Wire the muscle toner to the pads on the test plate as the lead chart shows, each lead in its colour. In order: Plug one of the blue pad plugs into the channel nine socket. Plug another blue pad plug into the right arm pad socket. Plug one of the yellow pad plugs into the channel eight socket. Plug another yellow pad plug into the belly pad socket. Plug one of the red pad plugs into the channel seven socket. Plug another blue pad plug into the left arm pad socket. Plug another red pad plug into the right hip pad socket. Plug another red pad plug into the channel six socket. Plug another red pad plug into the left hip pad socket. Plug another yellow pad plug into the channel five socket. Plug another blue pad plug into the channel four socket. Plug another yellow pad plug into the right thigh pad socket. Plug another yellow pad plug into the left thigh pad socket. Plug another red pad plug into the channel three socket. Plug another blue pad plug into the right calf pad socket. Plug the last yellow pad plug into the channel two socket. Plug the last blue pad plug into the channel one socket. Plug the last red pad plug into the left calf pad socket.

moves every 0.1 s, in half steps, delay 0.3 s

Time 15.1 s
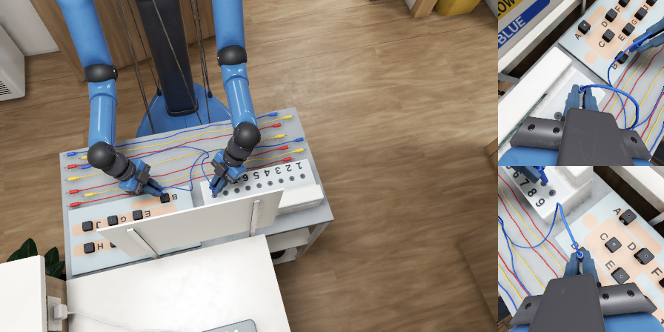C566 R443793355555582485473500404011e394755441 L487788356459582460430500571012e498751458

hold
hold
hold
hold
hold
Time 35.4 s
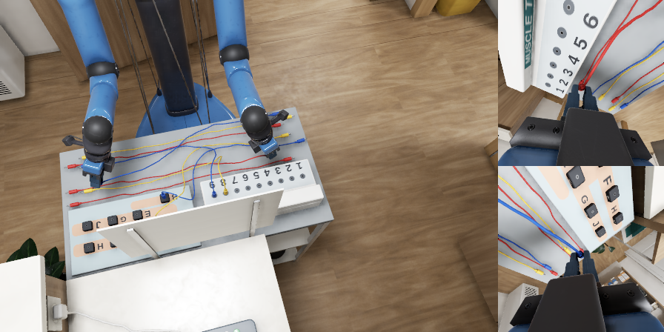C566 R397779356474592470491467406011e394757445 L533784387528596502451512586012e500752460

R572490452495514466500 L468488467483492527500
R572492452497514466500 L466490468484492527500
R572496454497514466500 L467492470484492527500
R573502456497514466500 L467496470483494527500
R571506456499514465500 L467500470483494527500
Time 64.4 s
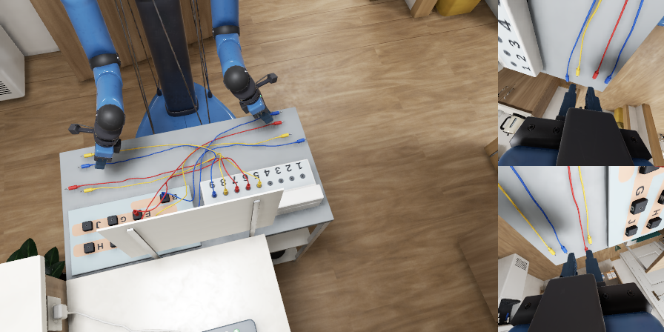C566 R394785377458589480517486402021e393761459 L530784423549587499474516595021e492762497

R475542554502498537500 L497544544519496470500
R479548545501500535500 L497548534517496471500
R487546528500502529500 L497542519513496478500
R495536512499502519500 L498532509508498485500
R499520502501502510500 L499516502504498493500
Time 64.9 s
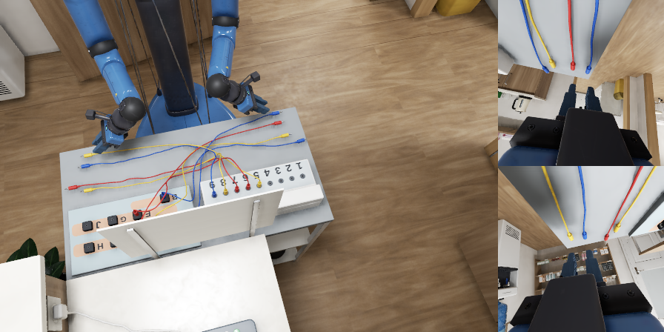C566 R387792392434572479526495403021e387762475 L529792437569571513477505597021e491762509

hold
L500500500
R501500502
hold
hold
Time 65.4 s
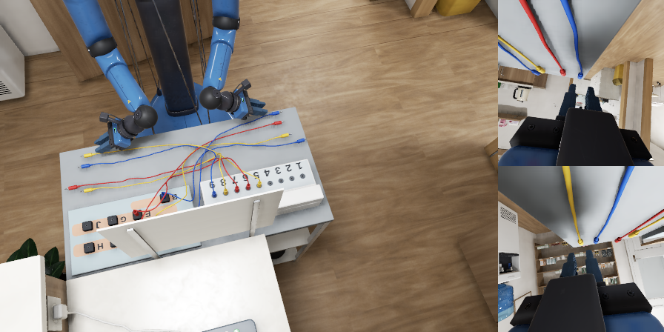C566 R384801397420557480525500403021e386762476 L528801441579557521475500597021e492762508

hold
R484510496499500498500 L515510500500498500500
R469520492 L532520502
R460526490 L541528508500498500500
R458530489 L542530511
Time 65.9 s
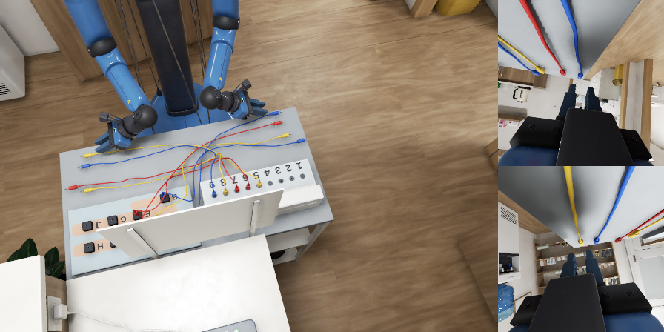C566 R384801397421557480525500403021e386762476 L529801441579558521475500597021e492762508

R467526492 L534526510
R478518496500500500479 L522518506500500500479
R489512497 L511512503
R496506499 L504506501
R498502501
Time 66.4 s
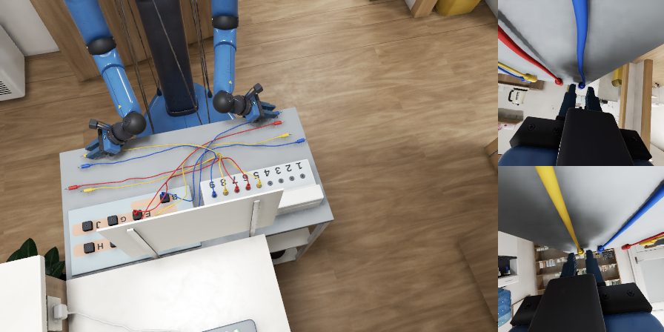C566 R374808395421558480525500403021e386762477 L539808443579558522473500596021e491762509

hold
hold
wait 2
R515484500499500490500 L486482493496500507500
R531466498501502479500 L471464483490498517500
R539456492503506472500 L466454472486496525500
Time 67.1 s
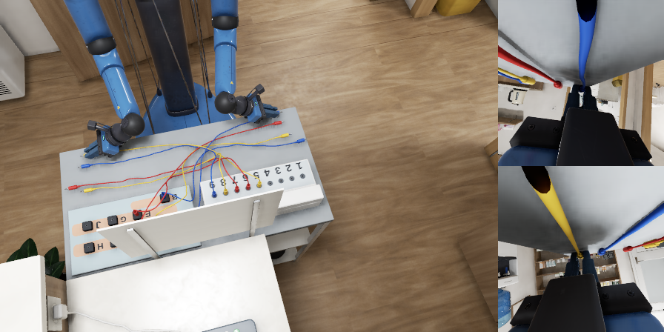C566 R373809395421558480525500403011e386762478 L540809443579557522473500596011e491762509

R542456480503508466500 L469454461483494529500
R542462470503508464500 L476458450480494532500
R540466462501508465500 L481462445479494530500
R534470456499510465500 L487466443479492530500
R531474452499510465500 L491468442479490530500
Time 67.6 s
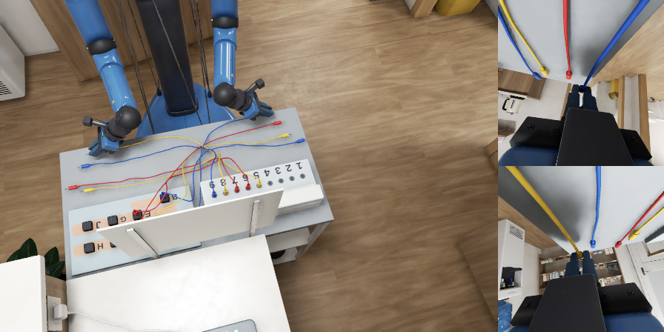C566 R381801393434573483521496402011e387763475 L533800437567572517470505595011e491762507

R528478451501510465500 L495472441479490530500
R524482452500510463500 L497476441479492529500
R524482450498510463500 L498478440479492529500
R521484449497512466500 L498478440481490530500
R519484447499512465500 L501480442481490530500
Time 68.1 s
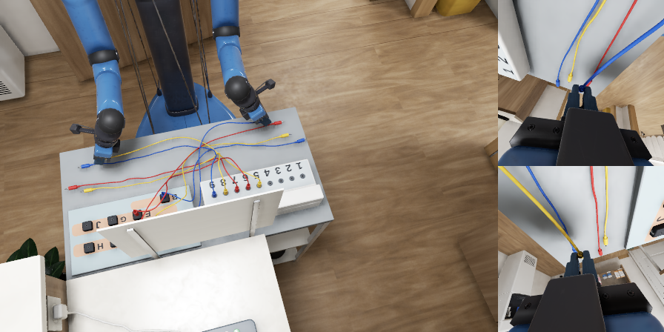C566 R389794382458590488511491401010e391761461 L530792423544590506461513591011e493762493

R517486448499510465500 L503480441481490530500
R517486448499510465500 L505482441482490532500
R516486446498512463500 L505482441482490532500
R515486446498512463500 L505484441482490532500
R514488444499510465500 L506484438482490532500
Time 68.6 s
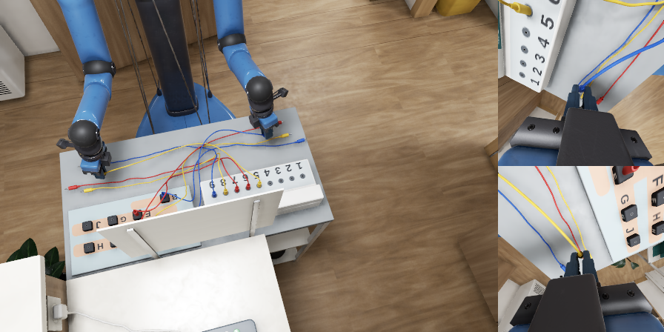C566 R396789366493599490496490401010e390758446 L530785404515598489447517583011e498760480

R514490444499510465500 L506486436482490532500
R514492443496510464500 L507488434482492532500
R512498443496510464500 L507494434484494533500
R512504443497510466500 L507500434484494533500
R510516452497508468500 L509514440485494529500
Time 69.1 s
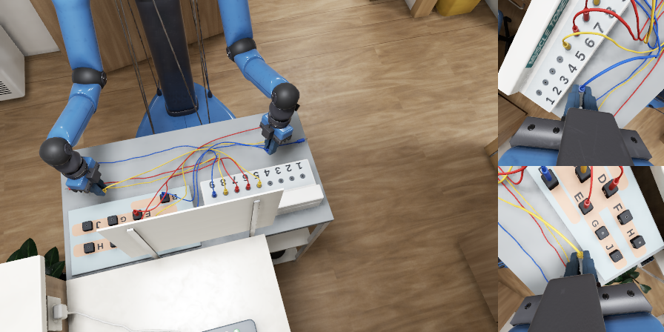C566 R400786352523597489483493402010e386752434 L531782389489596474436513576011e507755470

R507526463497506472500 L507526450488496524500
R502528477498504484500 L504528470493500514500
R501524489501500496500 L501526487499502504500
R501518498 L499518496502502501500
R501512502 L498510501
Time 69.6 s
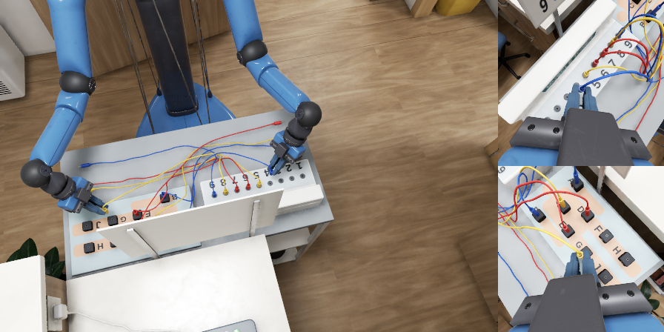C566 R403788337552584484473498404010e381747425 L533783371463584460429503571011e516749461

hold
R500500500
L500500500
hold
hold
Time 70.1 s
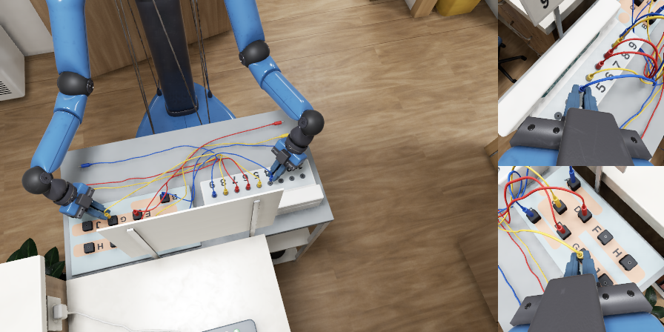C566 R404793335555582484473500404010e380746424 L533788368459582460430500571011e517748460

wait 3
R500508500501500498500 L501510502
R500516500 L501518502499500502500
R500516500 L500516500
R500512500 L500512500
R501514502 L501514502
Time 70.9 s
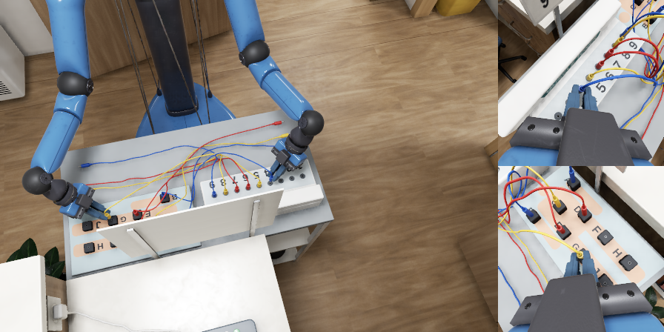C566 R404794335556581484473500404010e380746423 L534789368459582460430500572011e517748460

R501518502 L501518502
R501522502 L501522502
R499526504502500501500 L499528504503500497500
R499528504505500503500 L499528504505500497500
R499530504505500505500 L499532504508500498500
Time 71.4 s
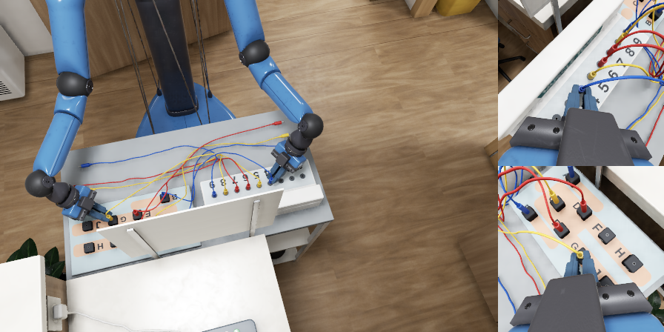C566 R404798335556581484473500404011e380746423 L534793368458581459430500572011e517748460

R499528504 L499532504
hold
hold
R499512502503500503500 L499512502504500499500
R499504502500500500510 L498504501500500500510
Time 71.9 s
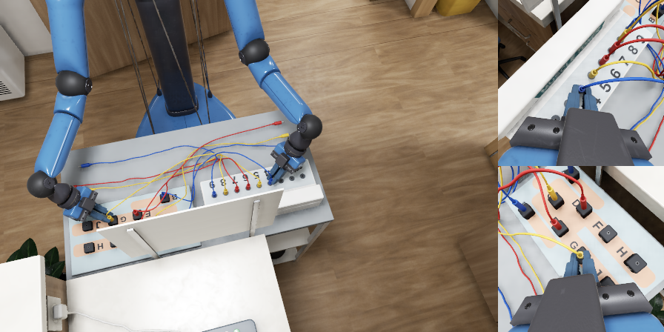C566 R404801335557581484473500404011e380745422 L534796368458581458430501571011e517748460

R499502502 L500502500
hold
hold
R500500500
hold
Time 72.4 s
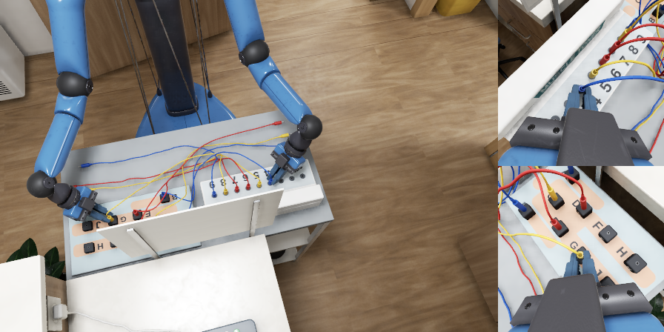C566 R404801335557580484473500404011e380746423 L534796368458580458430501571011e516749461

R498496501 L503494503
R485478506499500504500 L512472515495496497500
R473460509498500509500 L524450529494494491500
R472458512499494519500 L526446536501502481500
R476466511502488531500 L522454536509508473500
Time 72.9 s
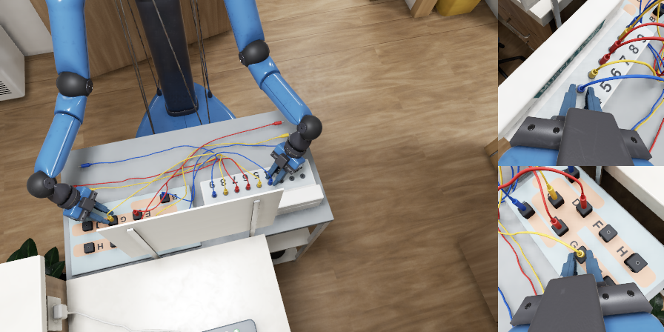C566 R403801335557581484473500404021e380746423 L534795368458581458430500571021e516749461

R479470508505486534500 L515464540514512469500
R480472510505486534500 L510472543516512467500
R479472514503486534500 L505480548516512467500
R480472518503488534500 L500486554516514467500
R484476525503488534500 L494492555516514467500
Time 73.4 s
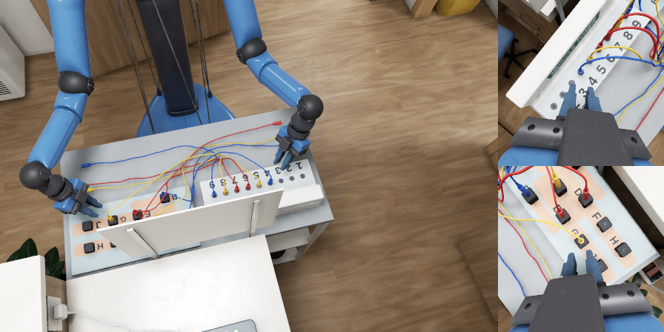C566 R396791338540591488480495402021e381746424 L540783378474589462433512574021e514751465

R486480531502488537500 L492498554516512467500
R488488534502488537500 L491502552518512466500
R493494535501486535500 L489504551518512468500
R495498535501486535500 L489506551518512468500
R495502536501488535500 L489508551518512468500
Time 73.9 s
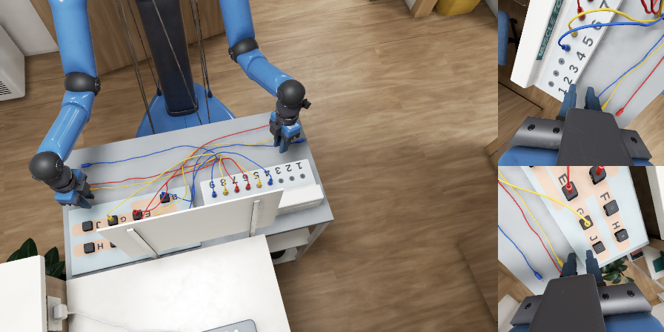C566 R392784342512599493493494400021e387747424 L540779390497597475446519582021e507755470

R498506538501490535500 L489510551516512469500
R500510537499490535500 L487512551518510468500
R501516535499490535500 L487514551520510468500
R501520533499490535500 L487516551518508468500
R500526531499490535500 L487522551520506468500
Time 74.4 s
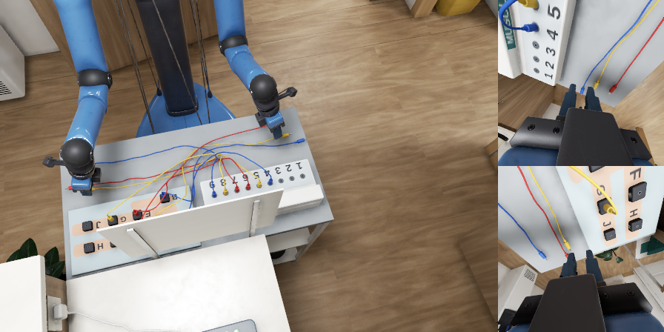C566 R390783352479597493507494400021e393752433 L537781404526596490462519590021e498759480

R501530527497490536500 L487528551521506470500
R502534522497492536500 L486534549521504470500
R501536518497494536500 L488540547520500468500
R501538512495494535500 L489546536520498468500
R502538508494494533500 L493548527517498471500
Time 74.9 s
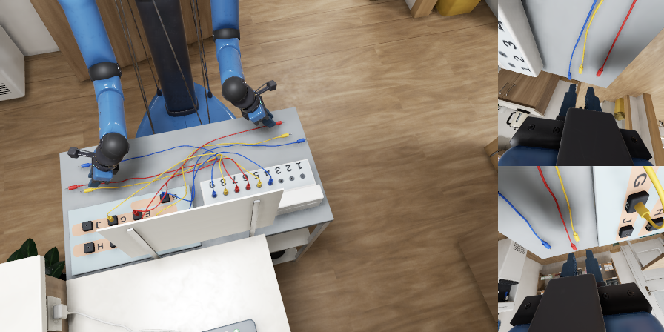C566 R390790362445583487519497402021e397756444 L533787420556583505475510596021e492762493

R501530504495496526500 L496542516512498476500
R500520500495498520500 L498532507510498483500
R500510500 L499516502504498491500
hold
R499500502500500500500
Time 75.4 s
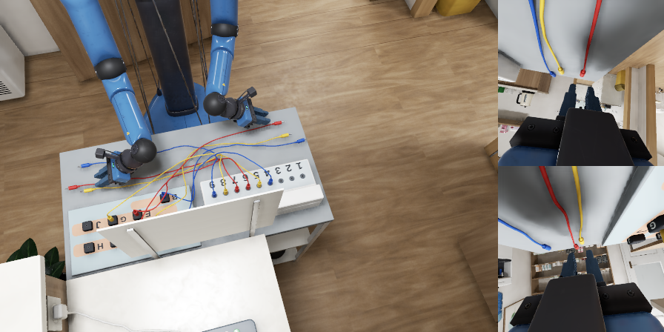C566 R390799365424563481524500403021e400757448 L530798429576563518476501597021e491762498

hold
R500500500
hold
hold
hold
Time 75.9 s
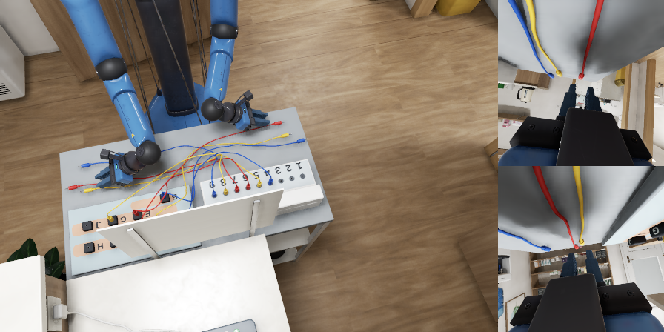C566 R390801365421557480525500403021e401757448 L530801430579557520475500597021e491762497

R484510494500502500500 L515510502502500499500
R468520488 L533522506
R459526486499502498500 L542528509
R457530487 L542530511
R466526490 L534526510
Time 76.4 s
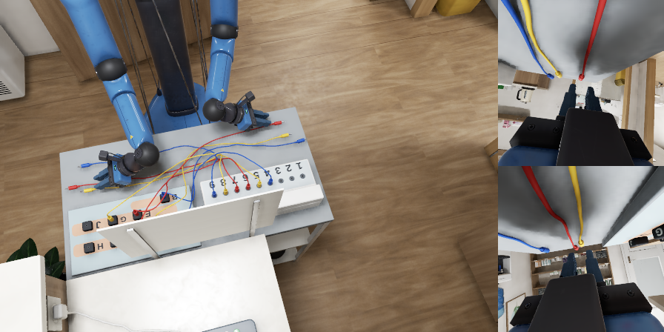C566 R388802364420557480524500403021e401757447 L533802430579557521475500597021e491762497

R478518496500500500479 L521518507500502500479
R489510499 L511510503
R496506499 L505506503
hold
hold
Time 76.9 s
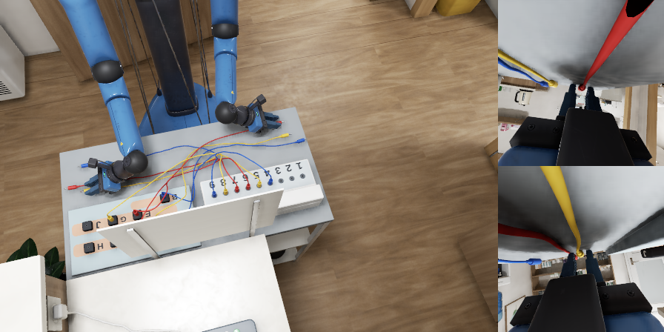C566 R379809361421558481523500403021e398757445 L542809432579557520476499597021e491762499

hold
hold
hold
R514486498497502490500 L488486493496500509500
R531466498497506480500 L474468486490498517500
R538452496495510474500 L471458479485496523500
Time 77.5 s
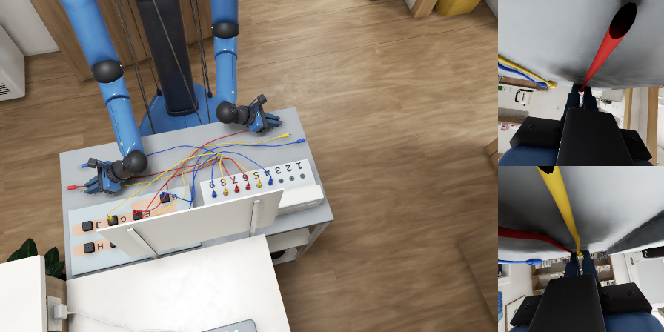C566 R379809362420557481523500403011e398757445 L542809432580557520476500597011e491762499

R539446490494512471500 L474456472484494527500
R537446482495514466500 L479456466483494529500
R535448476495516464500 L483458461481494530500
R533450470493516467500 L488462456481492528500
R530452465493514467500 L491466453483492527500
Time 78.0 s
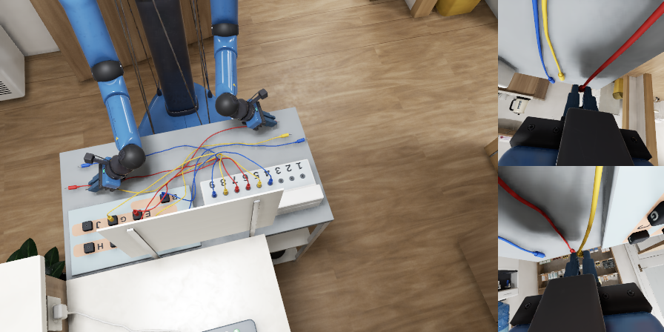C566 R386800360431571483516493402011e398756445 L536801428568571515473505596011e491762498

R527454464493514467500 L495468452481492528500
R527456462493514467500 L498470453481490528500
R525458460493516467500 L500472454481490528500
R522460457493516467500 L504474453481490528500
R521462455493516467500 L506476453483490527500
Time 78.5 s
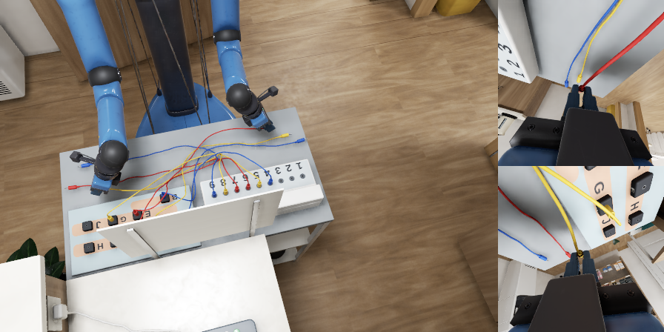C566 R395786352456589486498484401011e399752434 L533791415545589504464514592011e493761488

R521464455491516467500 L505478451483490527500
R519466456492516469500 L508478452483490527500
R519468454491516467500 L510480452483490529500
R520474451491516467500 L510480452483490529500
R519482449491518467500 L512480451483490529500
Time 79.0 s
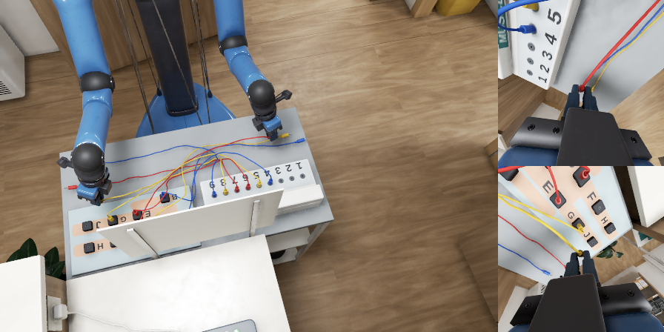C566 R402775340484597485477481405011e397745423 L534784402520598491451518585011e499759477

R518496450491518467500 L514482451483490529500
R514512451491516467500 L513486449486492531500
R510532460491516467500 L515488446486492531500
R507546471491516467500 L516494446484492531500
R500556484491516467500 L517506448484494531500
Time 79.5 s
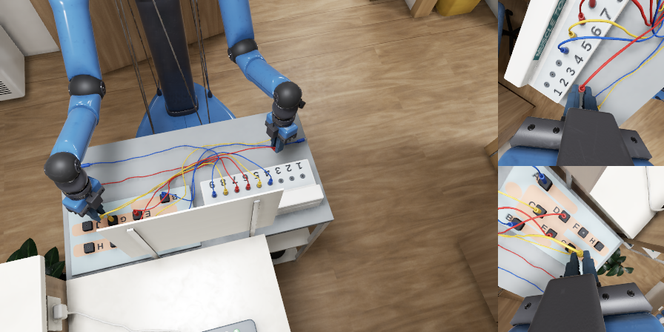C566 R407770326511597478456484411011e393739414 L537779388494597476438515577011e508754468

R497560490491516467500 L516520452485494529500
R497558495492514471500 L513532465488496524500
R496552499494512477500 L509538479489498520500
R496542501496508486500 L506534490495500512500
R499532502 L501526496501502504500
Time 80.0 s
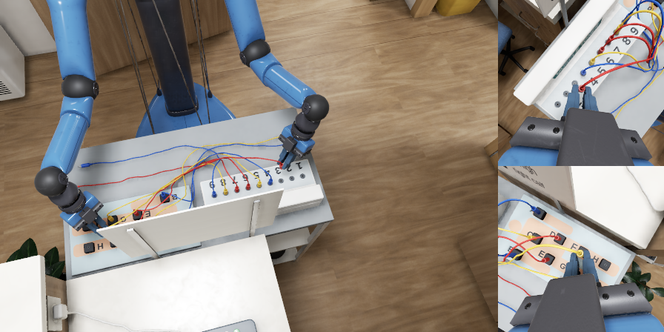C566 R409782318536587467440495420011e387741417 L541780374468587463430505571011e518748461

R500518500 L499516498
R500510500 L500510500
R500504500
hold
hold
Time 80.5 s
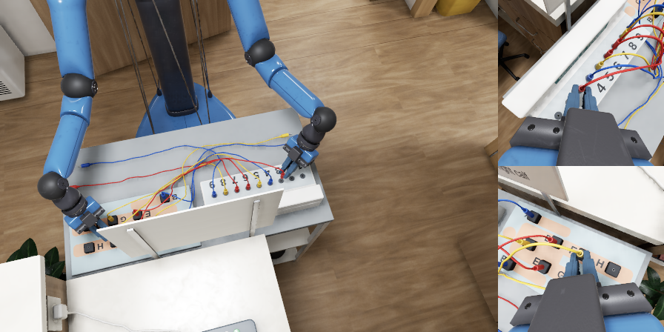C566 R408792318544582463435500424011e385744420 L543787370459582459430500571011e521746459

hold
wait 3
R499508502499500498500 L499508502501500502500
R501516502 L499516502499500504500
R500516500 L500516500
R500512500 L502512499
